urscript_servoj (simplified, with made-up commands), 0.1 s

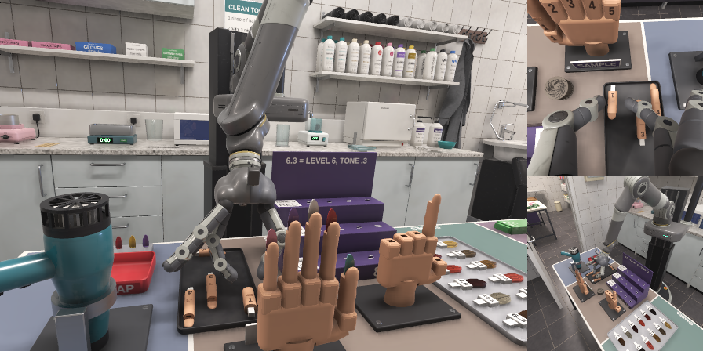R joints 5 56 -24 118 -29 -33 143, 583 -244 73, 49 -16 -86, -32 -95 0, 32, tips 0 -29 176, 30 123 159, 0 26 178, -30 123 159. Torso joints 897. Camera 998 -436 342, -86 45 -22, 45 89 5
servoj([0.0910, 0.9705, -0.4159, 2.0596, -0.5106, -0.5834, 2.4882])
rq_move(201)
set_thumb([0.000, -0.029, 0.176])
set_index([0.030, 0.123, 0.159])
set_middle([0.000, 0.026, 0.178])
set_ring([-0.030, 0.123, 0.159])
set_torso([0.897])

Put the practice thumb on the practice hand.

servoj([0.0962, 0.9898, -0.4100, 2.0468, -0.5102, -0.5827, 2.4873])
set_index([0.030, 0.126, 0.156])
set_ring([-0.030, 0.125, 0.157])
